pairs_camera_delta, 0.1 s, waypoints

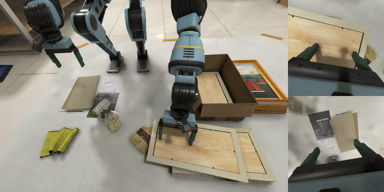R -356 -153 621, 8 65 76, -99 1 10, 110. L 128 175 524, -1 88 47, -97 -12 21, 110. Camera 604, -8 -65 -76

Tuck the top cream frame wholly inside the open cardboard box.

R: position x=+0 y=+0 z=+0 rotation rx=-0.1 ry=+0.0 rz=+0.0 | L: position x=+48 y=+4 z=-9 rotation rx=+0.5 ry=+0.2 rz=+0.1 grip=+1
